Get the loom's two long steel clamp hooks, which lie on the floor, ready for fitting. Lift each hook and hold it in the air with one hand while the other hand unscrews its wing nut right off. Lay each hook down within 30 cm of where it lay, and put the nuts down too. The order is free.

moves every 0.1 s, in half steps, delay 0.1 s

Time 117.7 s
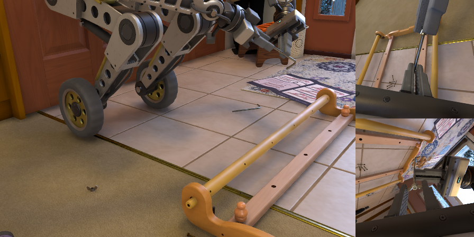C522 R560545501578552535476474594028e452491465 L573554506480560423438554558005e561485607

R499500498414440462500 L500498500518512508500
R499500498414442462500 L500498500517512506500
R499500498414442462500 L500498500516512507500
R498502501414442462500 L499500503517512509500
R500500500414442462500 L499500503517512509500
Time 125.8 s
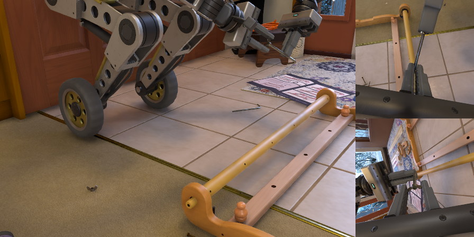C522 R560545501578552534472578444028e462477457 L572554506454577456450518584005e567479587

R500500500482488492500 L501498502503502501500
hold
R500500500
R500500500503500501512 L500500500
hold
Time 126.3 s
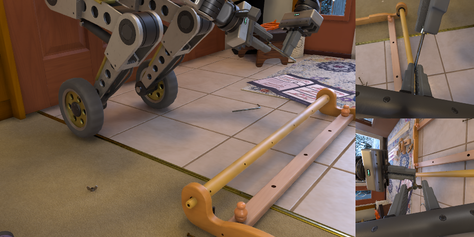C522 R560545501578552535478574437039e462476457 L573554506453577457450517585005e568478586

hold
hold
R500500500506504503500
R500500500535524517500 L500500500495496498500
R500500500568546530500 L500500500488492495500
R500500500584558538500 L500500500487490494500
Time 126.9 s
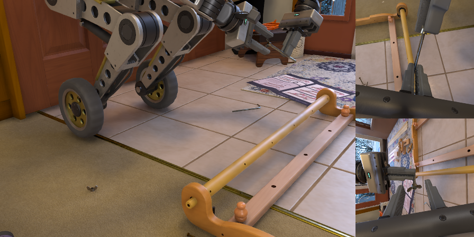C522 R560545501578552535465582455040e461477457 L573554506455576454449520584005e567479589

R500500500587560540500 L500500500487492494500
R500498500587558540500 L500500500485492495500e500500528
R500500500586558538500 L502498499485490495500
R500500500584558539500 L500500500487490494500
R500502500585558541500 L500500500487492494500
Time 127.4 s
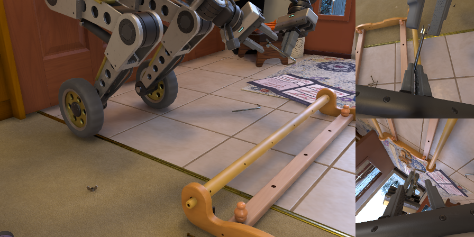C522 R560545501578552535437561549040e460479457 L573554506464572441443533576005e567480597

R502498499586558538500 L500500500485492495500
R500500500586558538500 L502498499485490495500
R500500500586558538500 L500500500487490494500
R500500500586558538500 L500498500487492494500
R499502498587558540500 L499500498485492495500
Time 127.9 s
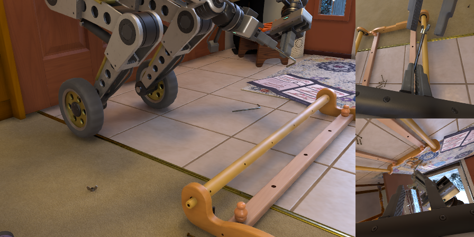C522 R560544501578552535472479594040e458481458 L573554506473566430440545566005e564482603

R500500500587558540500 L499500498485492495500
R500500500586558538500 L500500500487492494500
R498500501584558539500 L500498500487490494500
R500500500584556539500e478534522 L500500500485490495500
R501500502586556538500 L500500500485490495500
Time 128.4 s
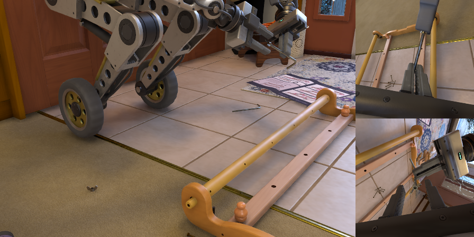C522 R560545501578553535536418545040e453489462 L573554506483557420438557554005e559486609

R501500502586558538500 L500500500487492494500
R498500501586558538500 L499498498487492494500
R499500498584558539500 L499498498485492495500
R502500499584558539500e487528533 L500500500487490494500
R501500502586560538500 L500500500487490494500
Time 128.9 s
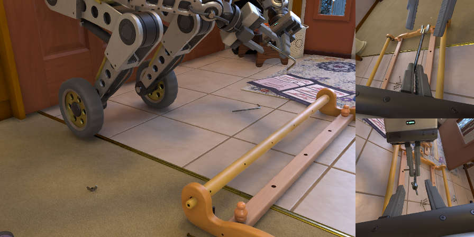C522 R560545501578552535563439452040e448498472 L573554506493547412437566541005e552493612

R500500500587560540500 L500500500485490495500
R500500500587558540500 L500500500485492495500
R502500499581554537500e495518532 L500500500488492495500
R500502500550534522500 L500500500494494497500
R500500500518514508500
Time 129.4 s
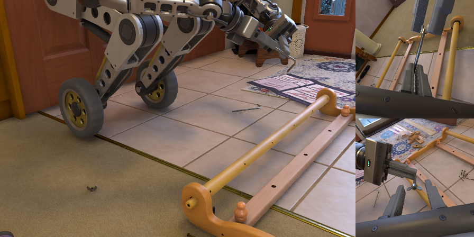C522 R560545501578552535532516406040e446504481 L573554506502537407438573528005e542499613

hold
R500500500498500501486
R500500500
hold
hold
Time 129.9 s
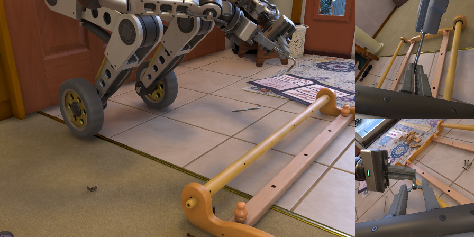C522 R560545501578553534529519406028e446504481 L573554506503537407438574527005e542499613

R500500500495496496497
R500500500465476483500 L500500500504504502500
R500500500431454468500 L500500500509506504500
R500498500416442461500 L500498500512508505500
R500500500414440462500e512472456 L500500500512508505500
